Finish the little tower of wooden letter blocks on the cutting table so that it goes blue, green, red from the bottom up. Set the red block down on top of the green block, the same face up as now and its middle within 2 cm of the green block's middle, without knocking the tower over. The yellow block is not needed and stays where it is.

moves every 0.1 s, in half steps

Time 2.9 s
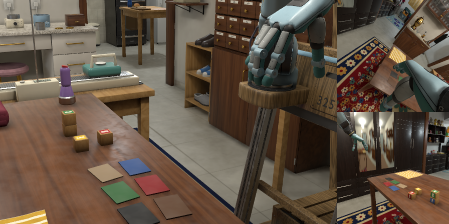C519 R553540413500600500411500454096t515488623i521606624m504606625r487607622l472604602e574460519

R497502499
R491506508500504500500t500503501i500497501m500496500r500496500l500497501
R476512521500512500500t500507501i500493501m500493500r500493500l500495503
R459520541500524500500t500510501i500490501m500490500r500490500l500493504
R442526557500534500500t500511500i500490500m500490500r500490500
R428530572500540500500t500510500i500491500m500489500r500490500l501494503
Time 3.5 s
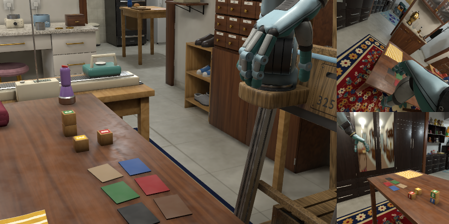C519 R548543419500600500406500465081t515499624i521594626m504596625r488596622l472597606e574460521

R417534581500542500500t500510500i500490500m500489500r500490500l501493503
R411538587502544499500t500506500i500496500m500495500r500495500l500491502
R409540588502544499500t500504500i500496500m500496500r500496500l500496501
R409538588500544500500t500505500i500499500m500499500l500497500
R410538590500544500500t500513500i500494500m500497500l500499500
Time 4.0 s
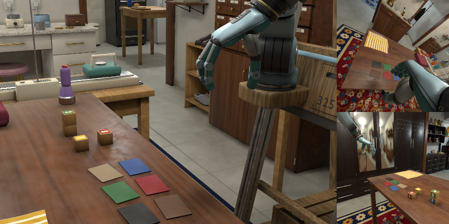C519 R529550438500600500400500497061t515509624i521585626m504585625r488586622l473588609e572458526

R410538590500544500500t500501500i500499500m500499500
R410540590502544499500t500496500
R411540587502544499500
R411540587502544499500
R409538588501544502500
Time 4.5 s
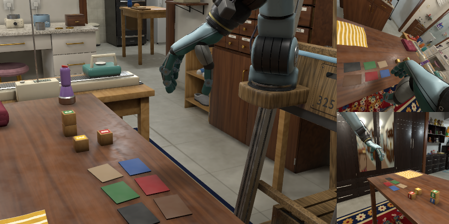C519 R510559457500600500405501530059t515510624i521584626m504584625r488585622l473587609e568458527

R410540590501544502500
R410540590500542500500
R409540588500544500500
R409538588502544499500
R411538587502544499500
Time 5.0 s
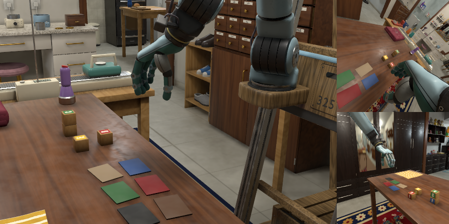C519 R491567477500600500420500560060t515509624i521584626m504584625r488585622l473587609e560460525

R412540589500544500500
R411542587500542500500
R411546587501542502500
R415552586500540500500
R419564580500534500500
